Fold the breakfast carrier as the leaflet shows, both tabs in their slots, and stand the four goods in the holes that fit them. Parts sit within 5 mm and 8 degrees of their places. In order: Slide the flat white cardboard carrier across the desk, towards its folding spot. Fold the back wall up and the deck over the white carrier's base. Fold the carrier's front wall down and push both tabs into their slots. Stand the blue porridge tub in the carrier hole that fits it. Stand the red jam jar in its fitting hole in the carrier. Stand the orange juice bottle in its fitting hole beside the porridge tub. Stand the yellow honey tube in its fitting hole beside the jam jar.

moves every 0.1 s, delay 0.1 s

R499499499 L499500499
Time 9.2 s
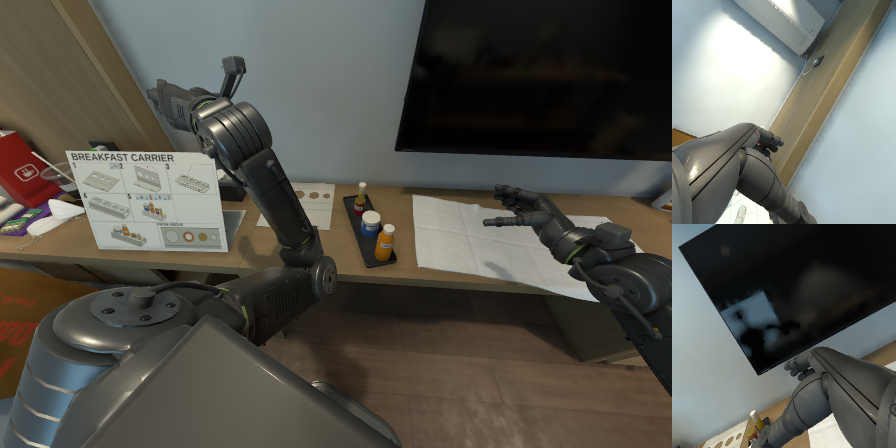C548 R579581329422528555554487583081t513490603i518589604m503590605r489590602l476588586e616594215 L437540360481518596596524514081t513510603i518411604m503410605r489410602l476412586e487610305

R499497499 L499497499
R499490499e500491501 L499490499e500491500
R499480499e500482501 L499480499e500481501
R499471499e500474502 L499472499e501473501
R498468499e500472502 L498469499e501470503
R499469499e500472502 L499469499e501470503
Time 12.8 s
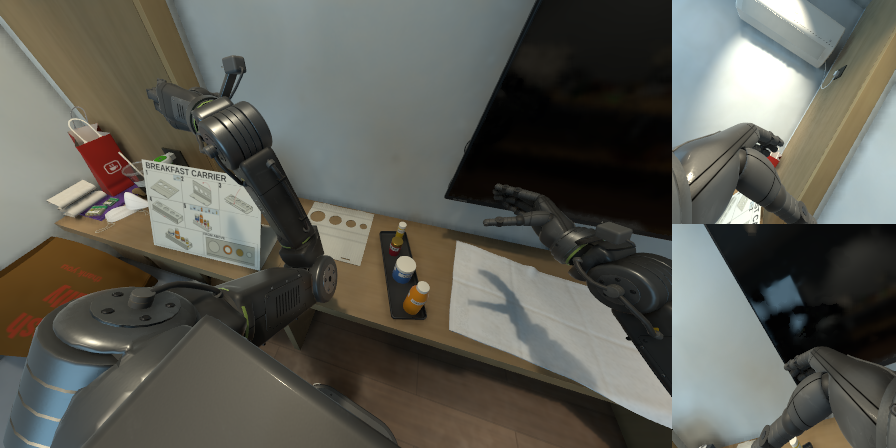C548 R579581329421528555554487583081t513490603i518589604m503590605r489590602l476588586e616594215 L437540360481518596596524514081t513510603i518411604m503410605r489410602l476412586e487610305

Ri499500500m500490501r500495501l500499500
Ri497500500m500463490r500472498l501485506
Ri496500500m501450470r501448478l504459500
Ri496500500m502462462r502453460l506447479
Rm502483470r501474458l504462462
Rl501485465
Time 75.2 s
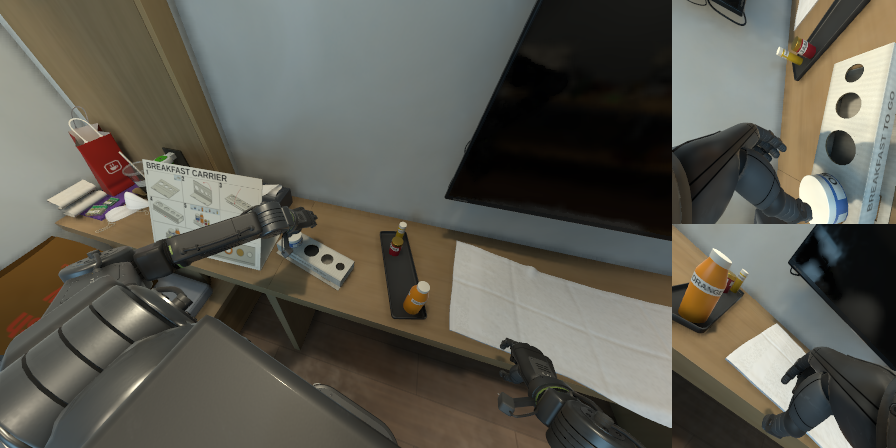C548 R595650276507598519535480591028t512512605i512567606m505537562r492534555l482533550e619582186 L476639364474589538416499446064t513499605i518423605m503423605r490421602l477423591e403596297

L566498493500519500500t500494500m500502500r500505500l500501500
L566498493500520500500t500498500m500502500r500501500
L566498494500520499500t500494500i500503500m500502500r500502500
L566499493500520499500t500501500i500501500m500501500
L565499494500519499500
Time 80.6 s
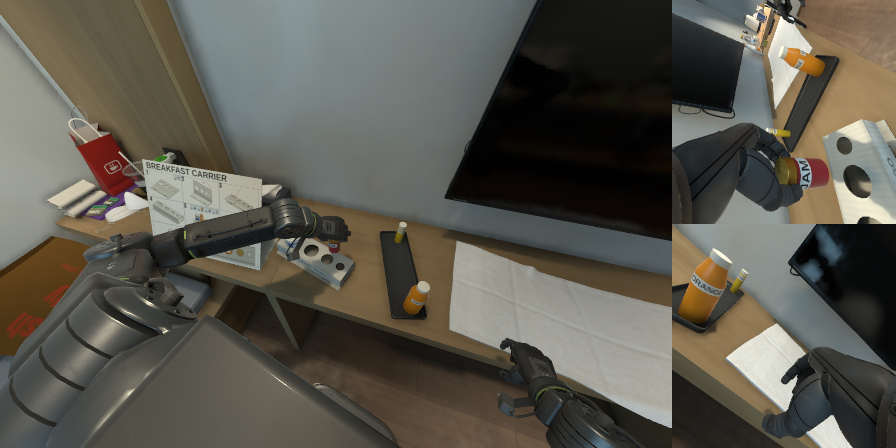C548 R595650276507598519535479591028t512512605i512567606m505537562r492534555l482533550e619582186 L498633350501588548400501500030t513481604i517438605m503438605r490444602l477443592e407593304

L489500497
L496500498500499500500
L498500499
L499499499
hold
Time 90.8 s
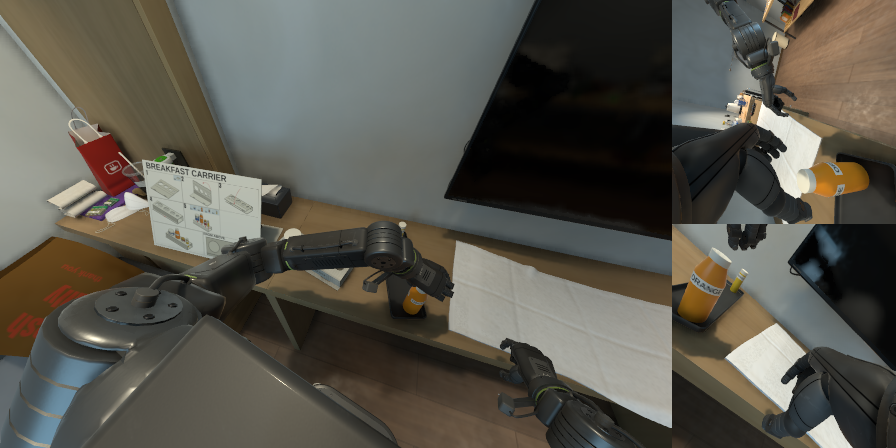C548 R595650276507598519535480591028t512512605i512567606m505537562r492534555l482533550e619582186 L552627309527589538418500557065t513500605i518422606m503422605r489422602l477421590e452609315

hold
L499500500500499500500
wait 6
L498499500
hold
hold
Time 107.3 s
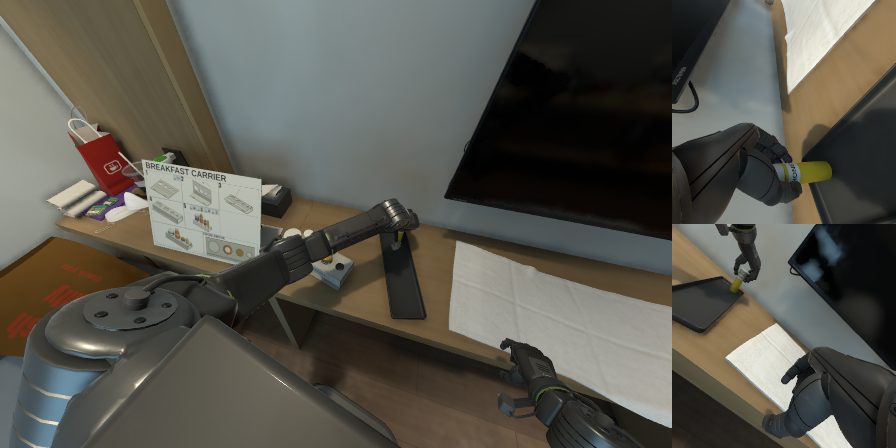C548 R595650276507598519535480591028t512512605i512567606m505537562r492534555l482533550e619582186 L557651374489588546403500477021t513478605i518445606m503445606r490445602l476444592e474607314

Lt502482494i499508497m500503498
Lt502480493i499511497m500506498
Lt502482494l500501500
Li500512497m501507498r500501500
L498497500
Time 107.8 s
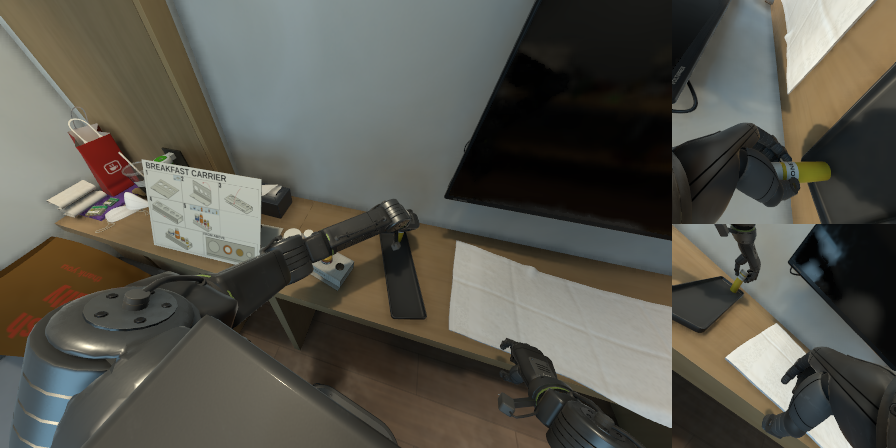C548 R595650276507598519535480591028t512512605i512567606m505537562r492534555l482533550e619582186 L557652374489588546403500477018t513475604i517444605m503444605r490449602l477448592e474607314

L498484500500501500500
L495471499500502500500
L483463493500505500500
L469465483500506500500
L463474466500502500500
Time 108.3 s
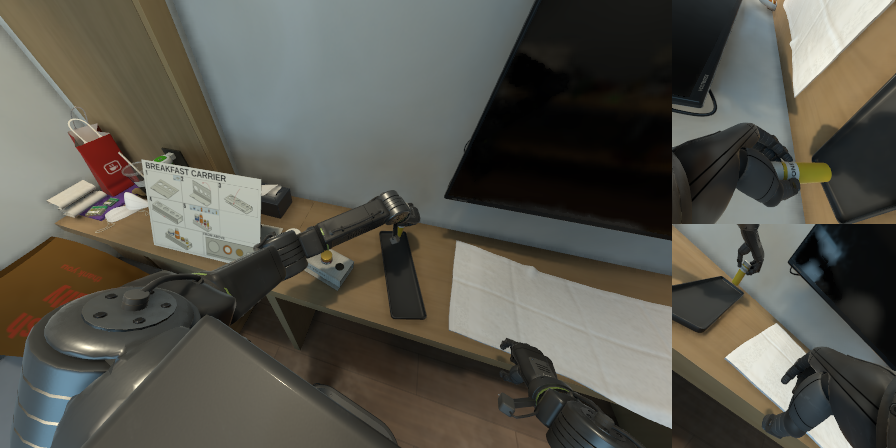C548 R595650276507598519535480591028t512512605i512567606m505537562r492534555l482533550e618582186 L554643373491588546402500480018t513475604i518445605m504444605r490450602l477448592e471606316

L465481452500495500500
L468485442499489500500
L469486441499485501500
L469485448499486501500
L470484457500488501500e474489508
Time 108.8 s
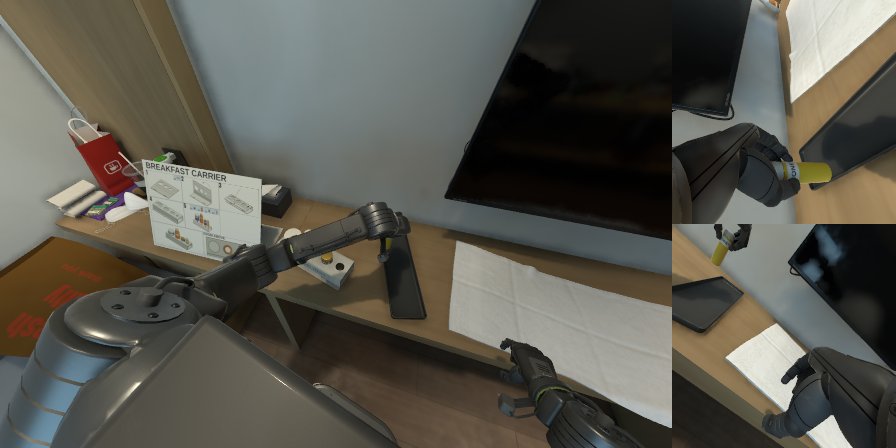C548 R595650276507598519535480591028t512512605i512567606m505537562r492534555l482533550e619582186 L540635353486588545404500471018t513475604i518445605m504444605r490450602l477448592e454612312

L468482465500490500500e466446540
L458479472500490501500e458412557
L446477480499491501500e454400549
L437474490e448413526
L437471498e443436504
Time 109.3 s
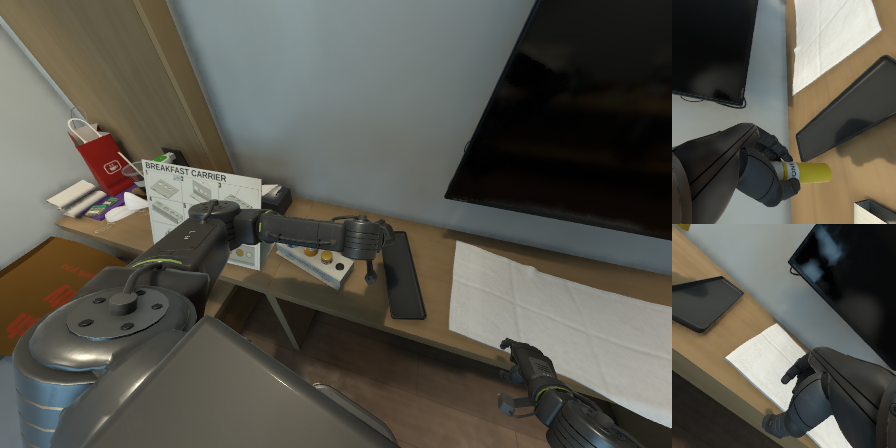C548 R595650276507598519535480591028t512512605i512567606m505537562r492534555l482533550e619582186 L524626340480587545409501458018t513475604i518445605m504444605r490450602l477448592e440592325

L445473503
L456477505498500501500
L472485505
L485492503499501501500
L494497501
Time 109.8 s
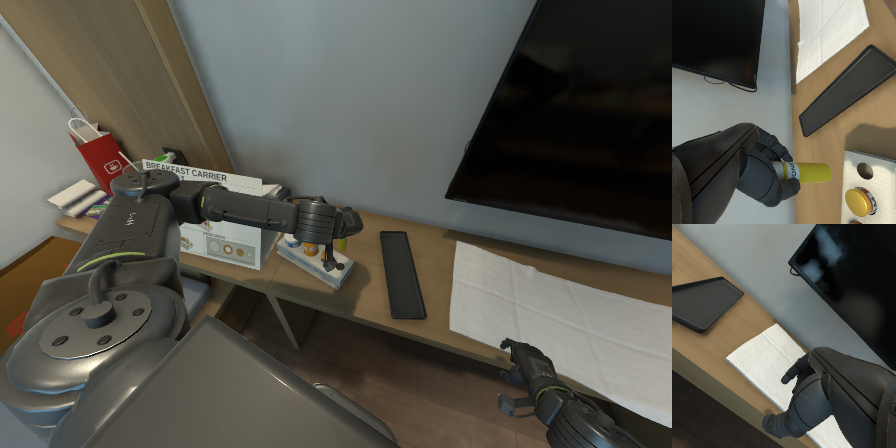C548 R595650276507598519535479591028t512512605i512567606m505537562r492534555l482533550e619582186 L505617341479588543410500457018t513475604i518445605m504444605r490450602l477448592e419573323

hold
hold
L499499499
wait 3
L500500499
hold
hold
L500499499
hold
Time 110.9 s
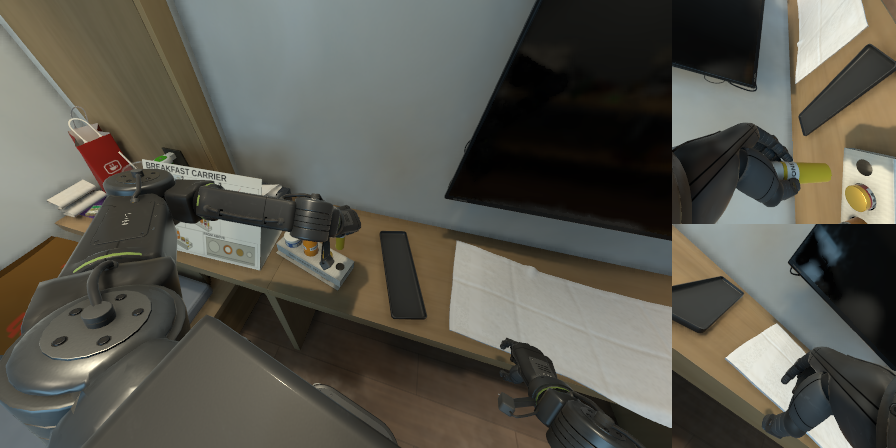C548 R595650276507598519535480591028t512512605i512567606m505537562r492534555l482533550e619582186 L504616341479588543409499458018t513475604i518445605m504444605r490450602l477448592e418572323

hold
L499501499
L499511499
L499522499
L500531499t502484495i499512496m500508497
L500535499500500499500
L499537499
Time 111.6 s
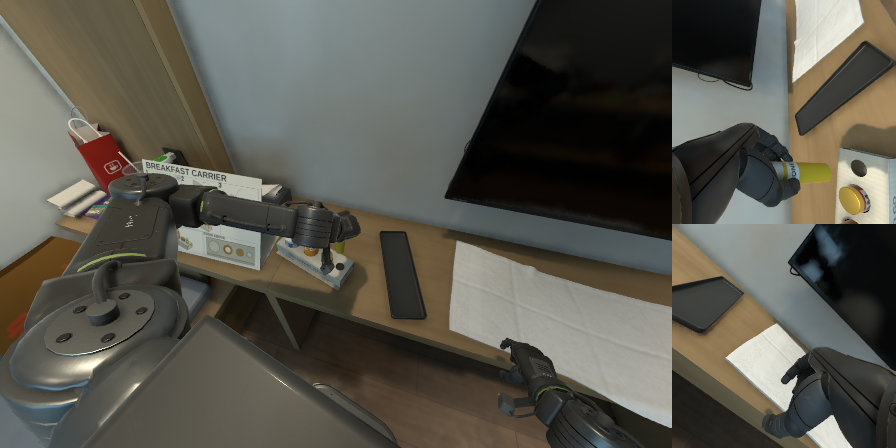C548 R595650276507598519535480591028t512512605i512567606m505537562r492534555l482533550e619582186 L505622342479588543409499458018t513475604i518445605m504444605r490450602l477448592e418574322

L499537499
L499533498
L499529498e505510499
L500519499501500500500
L500511499
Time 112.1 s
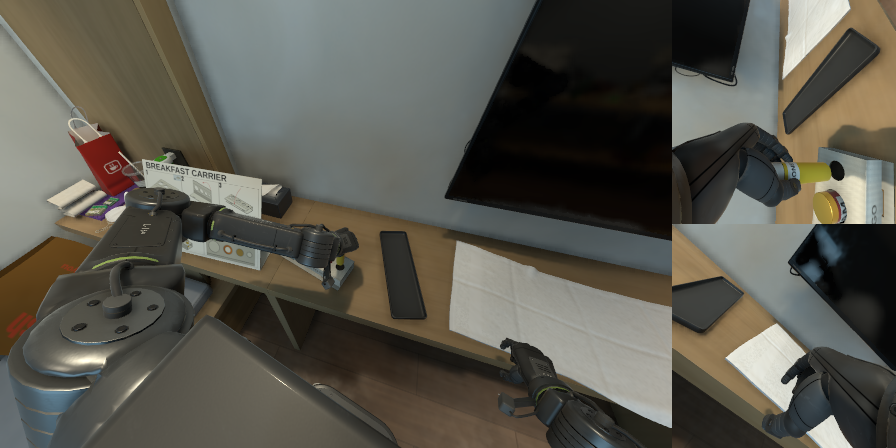C548 R595650276507598519535480591028t512512605i512567606m505537562r492534555l482533550e619582186 L505637341480588543409500457018t513476604i518445605m503445605r490450602l477448592e419581321

hold
L499501499
hold
hold
L499500499499500499500
L498502499
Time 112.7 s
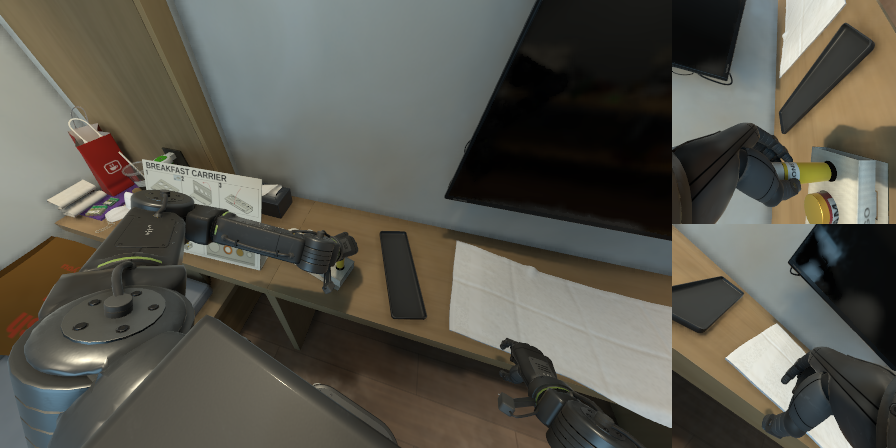C548 R595650276507598519535480591028t512512605i512567606m505537562r492534555l482533550e619582186 L505640341480588543409500457018t514476604i518445605m503445605r490450602l477448592e420582321

L497504499498500498500
L498506499
L499506499
L499506499
L499506499
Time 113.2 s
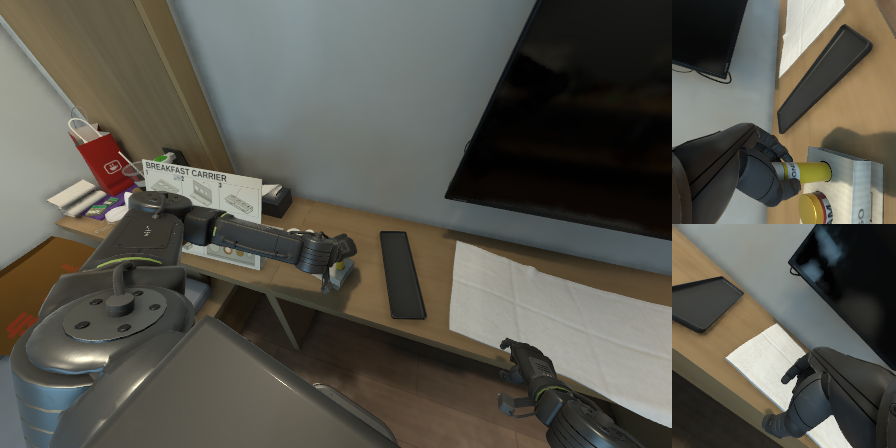C548 R595650276507598519535480591028t512512605i512567606m505537562r492534555l482533550e619582186 L504643341481589541410501457018t514476604i518445605m503445605r490450602l477448592e419582320

L499506499
L500506499
L500507499
L500507499
L499507499
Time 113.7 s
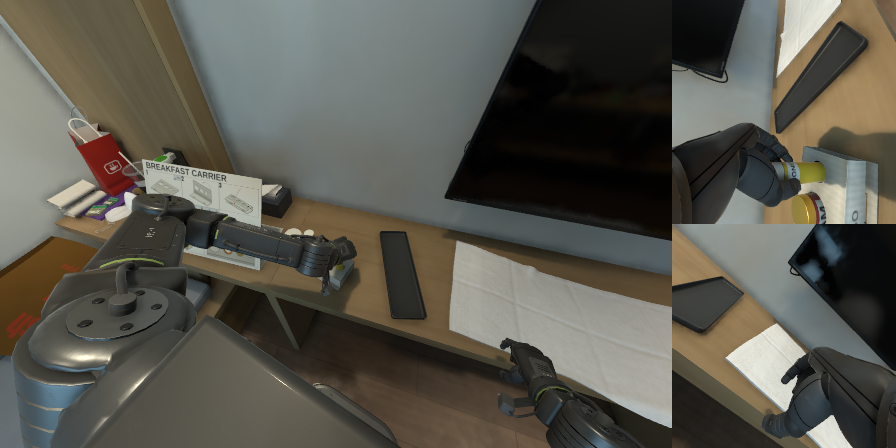C548 R595650276507598519535480591028t512512605i512567606m505537562r492534555l482533550e619582186 L504646341481589541409501457018t514476604i518445605m503445605r490450602l477448592e419583320

L499506500
L499506500
L500506500
L500506499
L500506499
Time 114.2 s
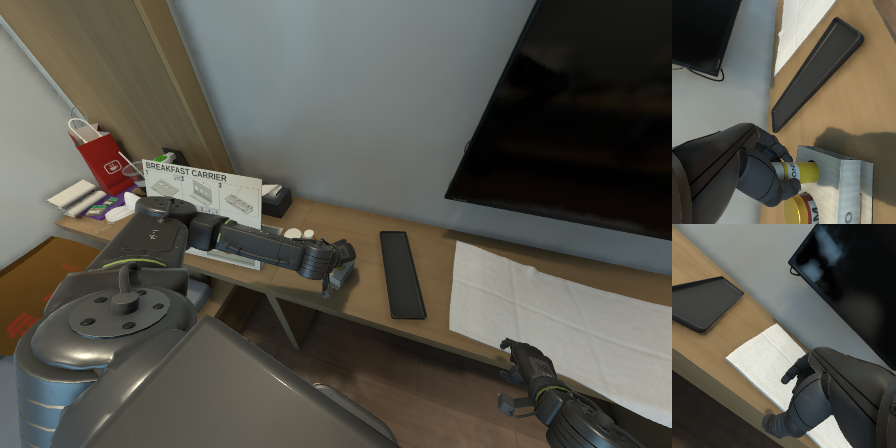C548 R595650276507598519535480591028t512512605i512567606m505537562r492534555l482533550e619582186 L504649341481589541410501457018t514476604i518445605m503445605r490450602l477448592e420585320

L499506499
L499506499
L499506499
L500505499
hold
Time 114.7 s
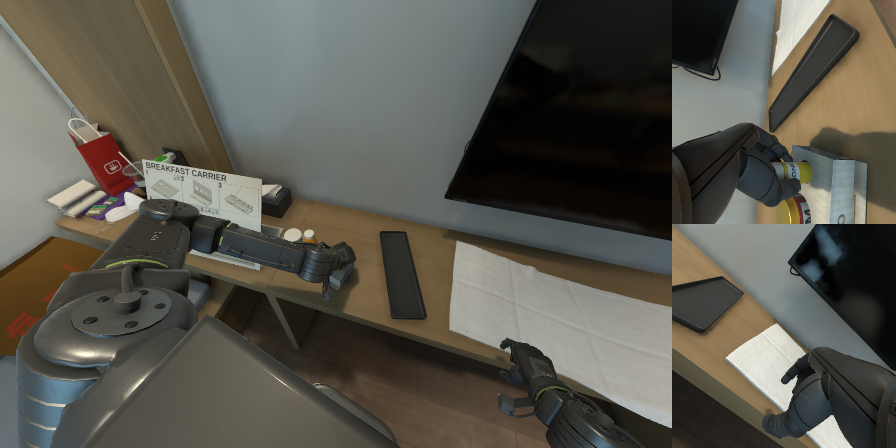C548 R595650276507598519535480591028t512512605i512567606m505537562r492534555l482533550e619582186 L504652341481589541409501457018t514476604i518445605m503445605r490450602l477448592e420586319

hold
hold
L499500500
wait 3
Lt501485495i499510497m501506497
Lt500494499i499504499m500503499
Lt500501500i500499500m500499500
Lt500501500r500499500l500499500
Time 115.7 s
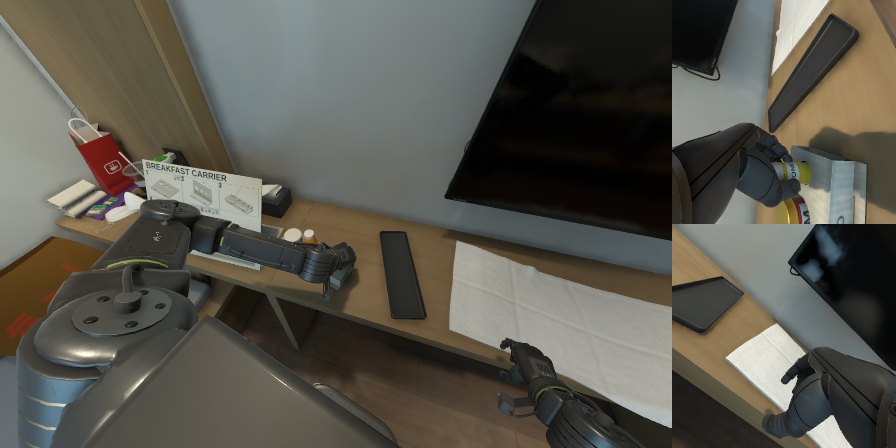C548 R595650276507598519535480591028t512512605i512567606m505537562r492534555l482533550e619582186 L504652341481589541409501458019t513476604i518445605m504445605r490450602l477448592e420586319

Lt500501500i501498500m500498500r500497500l500497500
Lt500502500i500498500m500498500r500496500l500496500
Lt500505500i500495500m500495500r500494500l500494500
L500499499t500508500i500492500m500492500r500488500l500489500
Li500494500l500489500
Li499496500r500492500
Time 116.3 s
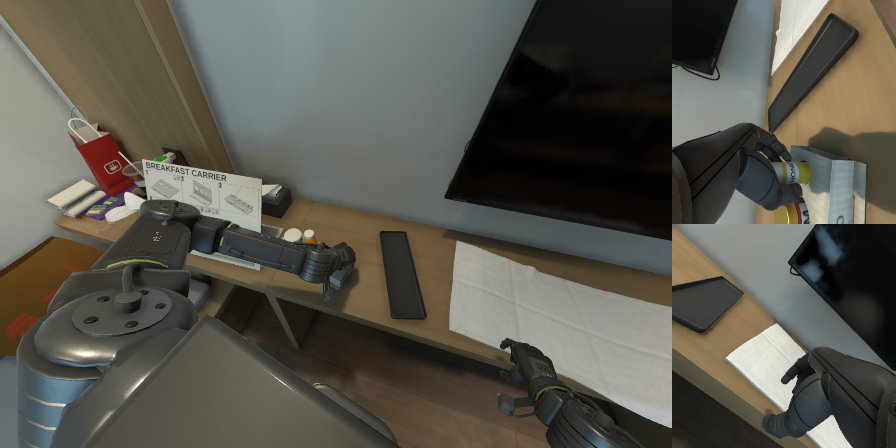C548 R595650276507598519535480591028t512512605i512567606m505537562r492534555l482533550e619582186 L504652341481589541410501457031t512482604i518439605m503439605r490442602l477440592e420586319

hold
hold
hold
L500494498
L500487496
L501477494
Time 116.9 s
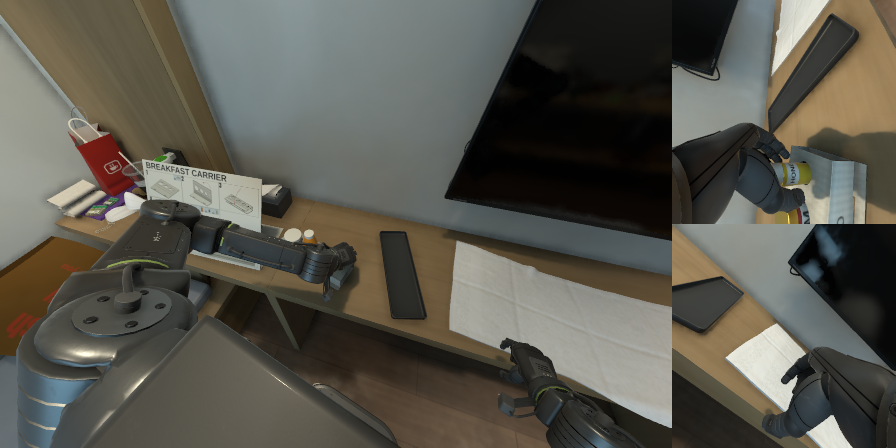C548 R595650276507598519535480591028t512512605i512567606m505537562r492534555l482533550e619582186 L504652341481589541409501457039t512486604i517435605m503435605r490435602l477433592e420586319

L502470493
L502463492
L503458493
L502454495
L501453497
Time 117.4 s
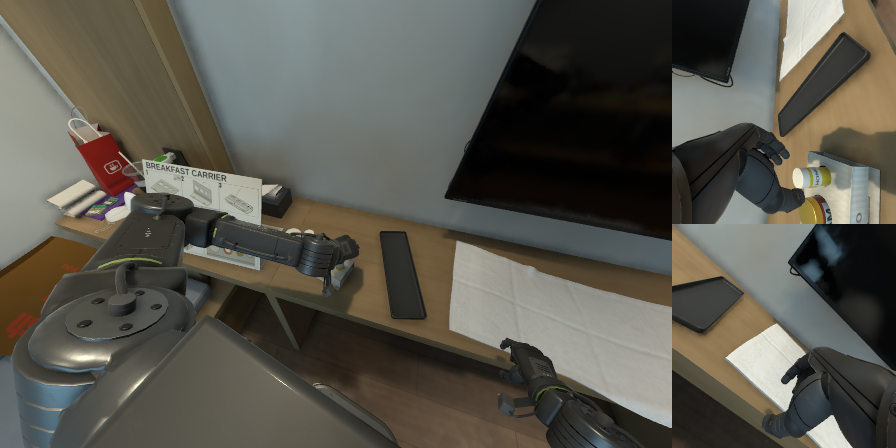C548 R595650276507598519535480591028t512512605i512567606m505537562r492534555l482533550e619582186 L505639338481589542409501458039t512486604i517435605m503435605r490435602l477433592e419582320

L500456498
L499462499e500482505
L499473499
L499483500
hold
